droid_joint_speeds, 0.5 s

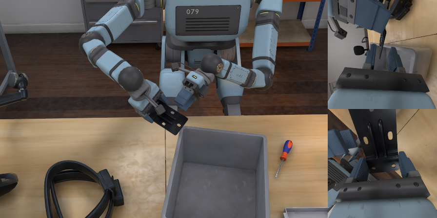R joints 82 29 -68 62 -76 102 -9, 731 -230 278, -24 40 -89, 64 -62 -45, 72. L joints 52 -8 -38 83 24 -64 102, 719 -141 291, 64 -61 -46, -41 23 -88, 30. Torso joints 225. Camera 1706 -193 1089, -77 -1 -64, 1 100 -2

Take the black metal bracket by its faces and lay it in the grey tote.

[0.00, 0.00, 0.00, 0.00, 0.00, 0.00, 0.00, 0.34, 0.07, -0.08, -0.03, -0.28, 0.01, 0.18, -0.04, 0.72, 0.001]
